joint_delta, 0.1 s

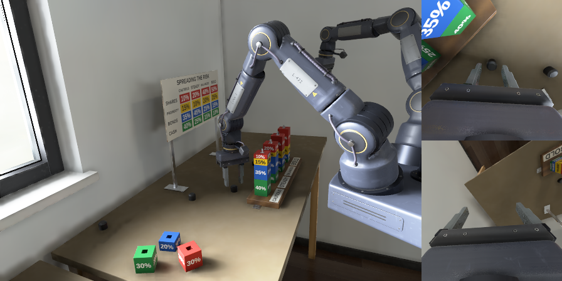R joints 10 30 10 62 -24 79 -8, 578 -330 324, 17 2 -99, -11 99 0, 110. L joints 6 41 -14 100 -18 35 -17, 460 318 40, -1 0 -100, 25 97 0, 46. Torso joints 535. Base. Camera -318 910 493, 80 -52 -29, -56 -83 -6

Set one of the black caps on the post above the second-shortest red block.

R500500500500500500500500 L509530499497499470502491 B500500500
